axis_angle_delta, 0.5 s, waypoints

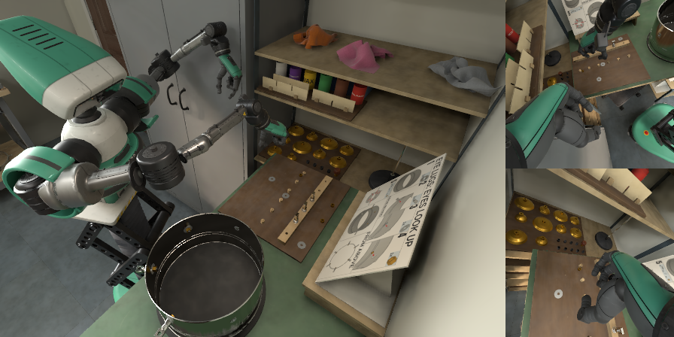R 534 229 197, -3 2 -100, 84 55 -1, 24, tips 16 20 107, 16 74 108, 6 43 74, -10 40 66, -21 39 59. L 324 359 323, -29 -19 -94, -94 22 25, 17, tips 15 -24 124, 15 -69 125, 6 -44 74, -10 -40 66, -21 -39 60. Base. Camera 611 -586 833, -14 72 -68, 98 19 0

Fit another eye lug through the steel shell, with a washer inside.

right position: 0.9 1.0 -18.3; rotation: -0.32 0.05 0.95 2.0; gripper: 2.3; thumb: 0.0 0.0 0.0; index: 0.0 0.0 -0.1; middle: 0.0 0.0 0.0; little: 0.0 0.0 0.0
left position: -0.1 0.1 0.0; rotation: -0.60 -0.80 -0.03 0.1; gripper: 1.7; thumb: 0.0 0.0 0.0; index: 0.0 0.1 0.0; middle: 0.0 0.0 0.0; little: 0.0 0.0 0.0
